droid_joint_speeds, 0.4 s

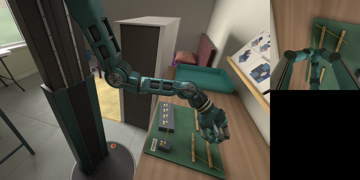R joints -26 14 75 -42 -36 -124, 573 174 126, 38 8 -92, -92 11 -38, 0, tips 0 -11 152, 3 2 152, -4 2 152. Torso joints 843. Base. Camera 485 -271 572, -47 68 -55, 82 58 2

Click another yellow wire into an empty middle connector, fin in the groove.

[-0.01, -0.09, 0.36, 0.21, -0.22, -0.27, 1.00, 0.000, 0.000, 0.000, 0.000, 0.000, 0.000, 0.000, 0.000, 0.000, 0.000, 0.000, 0.000, 0.000]
